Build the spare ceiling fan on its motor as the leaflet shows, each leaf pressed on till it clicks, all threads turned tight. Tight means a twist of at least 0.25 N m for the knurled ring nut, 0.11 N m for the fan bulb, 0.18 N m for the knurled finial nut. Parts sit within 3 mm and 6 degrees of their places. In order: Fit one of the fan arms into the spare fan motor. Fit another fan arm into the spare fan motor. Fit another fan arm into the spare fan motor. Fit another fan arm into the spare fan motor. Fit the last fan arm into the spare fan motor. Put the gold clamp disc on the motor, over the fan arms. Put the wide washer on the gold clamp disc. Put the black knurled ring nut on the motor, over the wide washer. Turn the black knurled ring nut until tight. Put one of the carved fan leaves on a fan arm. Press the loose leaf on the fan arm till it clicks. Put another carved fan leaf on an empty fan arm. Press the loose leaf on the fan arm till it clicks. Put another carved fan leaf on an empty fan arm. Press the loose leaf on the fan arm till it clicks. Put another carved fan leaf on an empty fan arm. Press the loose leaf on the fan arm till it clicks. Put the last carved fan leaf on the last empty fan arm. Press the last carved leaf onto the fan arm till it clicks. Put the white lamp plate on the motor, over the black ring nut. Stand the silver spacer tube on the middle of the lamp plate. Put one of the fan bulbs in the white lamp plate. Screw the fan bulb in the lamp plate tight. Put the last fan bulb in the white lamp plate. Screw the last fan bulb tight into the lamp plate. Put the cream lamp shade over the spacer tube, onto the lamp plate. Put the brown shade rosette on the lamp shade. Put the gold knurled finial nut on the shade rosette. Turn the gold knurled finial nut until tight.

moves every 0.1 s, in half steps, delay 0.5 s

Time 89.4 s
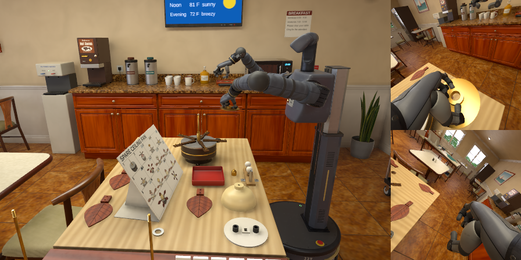C518 R546561732483598502402483508016t518525607i517569608m507544574r490540566l478539560e631566766 L553596662525591534580500439023t516479607i517428608m507455562r490457556l478458551e570540551

L412502428500492500500e503524481
L412508426500492500500
L412514426499492502500
L426522438499492502500
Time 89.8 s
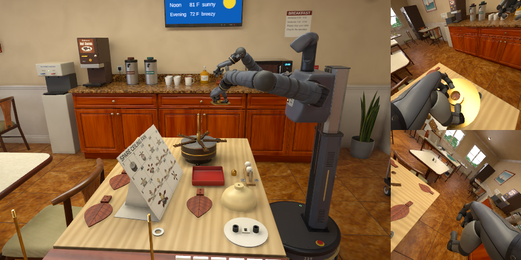C518 R546561732483598502402483508016t518525607i517569608m507544574r490540566l478539560e631566766 L535586648523591536583500445023t516479607i517428608m507455562r490457556l478458551e574540541

L453532461500494500500
L478528482500496500500
L494510494
hold
